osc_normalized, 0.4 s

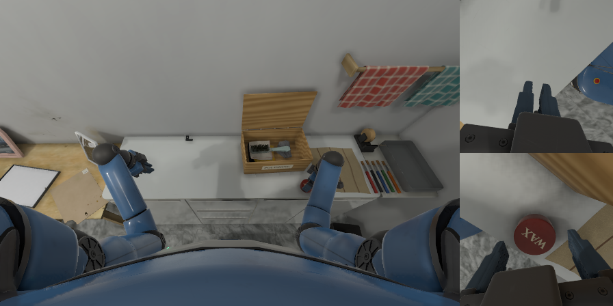R 443 -403 58, 0 0 -100, 76 -65 0, 88. L 451 358 189, 26 -18 -95, -82 -56 -12, 13. Base. Head 0 58. Camera 99 0 882, 53 0 -85, 0 -100 0

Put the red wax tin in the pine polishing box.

[0.000, 0.004, -0.183, 0.000, 0.000, 0.000, -0.87, 0.000, 0.000, 0.000, 0.000, 0.000, 0.000, 0.73, 0.000, 0.000, 0.000, 0.000, 0.000]
